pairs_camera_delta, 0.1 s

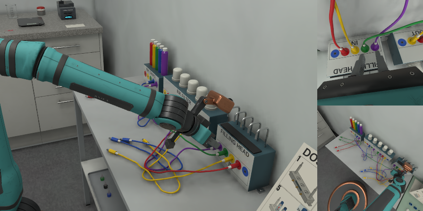R 173 118 1083, 61 44 65, -51 -41 76, 29. Camera 710, 2 -89 -46

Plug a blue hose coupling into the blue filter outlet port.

position x=-26 y=-13 z=+5 rotation rx=+0.3 ry=-11.5 rz=-6.0
